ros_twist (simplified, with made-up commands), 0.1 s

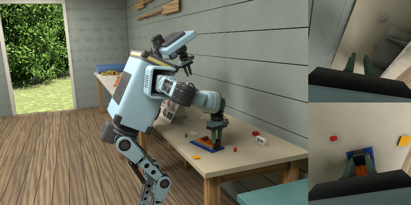R 299 -442 56, 0 0 -100, -97 -25 0, 30. L 475 294 326, 31 1 -95, -92 -25 -30, 24. Base. Camera -423 -1671 615, 28 93 -23, 95 -30 -4

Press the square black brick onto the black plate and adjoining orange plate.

right_twist: {linear: {x: 0.003, y: -0.004, z: -0.008}, angular: {x: 0.00, y: 0.00, z: 0.00}}
right_gripper: {position: 0.000}
left_twist: {linear: {x: 0.000, y: 0.000, z: 0.000}, angular: {x: 0.00, y: 0.00, z: 0.00}}
left_gripper: {position: 0.024}
cmd_vel: {linear: {x: 0.000, y: 0.000}, angular: {z: 0.00}}
